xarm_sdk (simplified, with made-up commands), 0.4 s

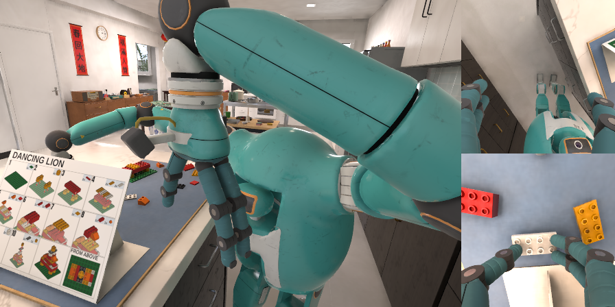R 457 -534 50, -1 -1 -100, -45 89 0, 37, tips 0 -30 146, 12 24 148, -12 25 147. L 415 147 322, 0 0 -100, 0 -100 0, 126, tips 0 75 145, 12 -74 147, -12 -74 147. Base. Camera 573 371 502, -66 -69 -31, -73 68 4
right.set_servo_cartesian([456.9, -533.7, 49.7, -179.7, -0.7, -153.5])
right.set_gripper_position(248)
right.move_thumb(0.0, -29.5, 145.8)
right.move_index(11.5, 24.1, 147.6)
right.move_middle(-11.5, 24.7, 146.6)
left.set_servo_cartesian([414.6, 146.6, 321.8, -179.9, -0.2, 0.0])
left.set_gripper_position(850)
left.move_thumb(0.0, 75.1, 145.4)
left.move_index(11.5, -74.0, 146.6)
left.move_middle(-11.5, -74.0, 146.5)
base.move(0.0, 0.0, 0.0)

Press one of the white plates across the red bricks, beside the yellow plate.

right.set_servo_cartesian([430.2, -580.7, 88.2, -179.9, -1.1, -149.1])
right.set_gripper_position(147)
right.move_thumb(0.0, -9.8, 139.2)
right.move_index(11.5, 7.0, 141.6)
right.move_middle(-11.5, 11.5, 142.7)
left.set_servo_cartesian([414.6, 146.5, 321.7, -179.9, -0.2, 0.0])
